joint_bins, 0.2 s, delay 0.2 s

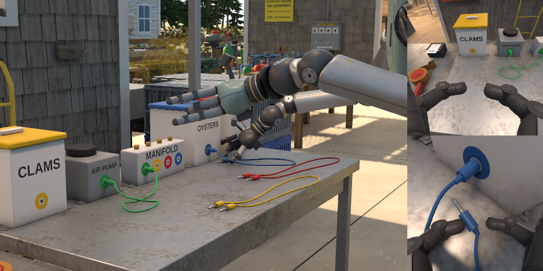R joints 14 47 -13 73 -36 -15 121, 661 -462 815, 71 14 -69, 37 -91 19, 27, tips 0 -23 129, 23 100 132, 0 22 131, -23 101 131. L joints -21 59 26 126 -37 -21 156, 576 386 1101, 90 -20 -39, -27 -95 -14, 22, tips 0 21 129, 23 -99 132, 0 -19 131, -23 -100 131. Torso joints 787. Base. Camera 261 1672 1286, 22 -96 -17, -98 -22 0

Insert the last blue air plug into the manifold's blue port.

128 127 127 125 129 129 126 55 128 128 128 128 128 128 128 128 128 128 128 128 128 128 128 128 128 128 128 44 128 128 128 128 128 128 128 128 128 128 128 128 128 128 128 128
